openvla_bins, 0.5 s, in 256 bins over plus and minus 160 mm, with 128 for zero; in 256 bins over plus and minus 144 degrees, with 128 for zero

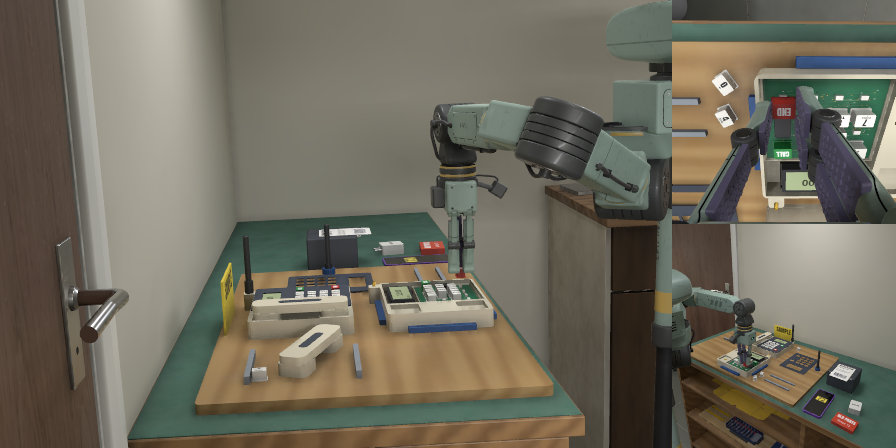R 221 66 1527, 5 98 17, 2 17 -98, 19. Base. Camera 436, -5 -98 -18

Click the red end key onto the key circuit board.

128 134 129 128 128 128 32 128 128 128
